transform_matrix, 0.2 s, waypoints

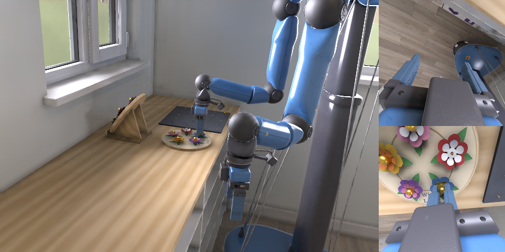R 399 -175 45, 1 0 -100, -18 -98 0, 14. L 329 488 92, 0 0 -100, 0 -100 0, 94. Base. Camera 478 1282 603, -2 -94 -35, -100 0 6
right matrix: 0.984 -0.179 0.005 0.399 -0.179 -0.984 -0.004 -0.175 0.006 0.003 -1.000 0.045; gripper: 0.014
left matrix: 1.000 0.000 0.001 0.329 0.000 -1.000 0.000 0.488 0.001 0.000 -1.000 0.092; gripper: 0.094
base: 0.000 0.000 0.000

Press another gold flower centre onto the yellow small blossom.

right matrix: 0.984 -0.179 0.003 0.399 -0.179 -0.984 -0.003 -0.175 0.003 0.003 -1.000 0.034; gripper: 0.007
left matrix: 1.000 0.000 0.000 0.329 0.000 -1.000 0.000 0.487 0.000 0.000 -1.000 0.092
